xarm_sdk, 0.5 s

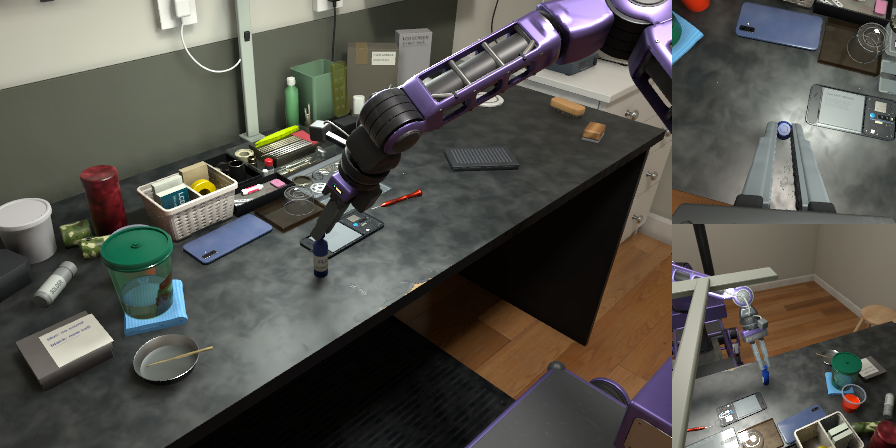R 571 209 98, 48 8 -88, 17 -98 0, 14. Camera -25 716 614, 62 -56 -54, -67 -74 0
arm.set_servo_cartesian([570.7, 208.8, 97.5, -180.0, -28.9, 10.1])
arm.set_gripper_position(153)

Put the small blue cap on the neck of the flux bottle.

arm.set_servo_cartesian([570.1, 208.0, 92.5, -180.0, -28.8, 10.1])
arm.set_gripper_position(5)
